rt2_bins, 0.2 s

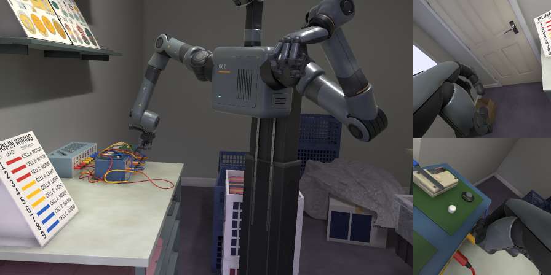R 81 -659 877, 5 -8 -100, -53 -85 4, 0, tips 37 65 100, 25 44 64, 6 40 65, -13 37 59. L 389 444 1297, 20 -3 -98, -97 11 -20, 10, tips 18 -28 107, 26 -65 109, 6 -44 75, -13 -40 67. Base. Camera 1234 1112 1307, -66 -74 -16, -75 66 4

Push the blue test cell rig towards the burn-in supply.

0 130 124 128 129 128 131 255 128 128 128 128 128 128 128 128 128 128 128 128 131 125 128 129 128 128 228 128 128 128 128 128 128 128 128 128 128 128 128 128 128 128
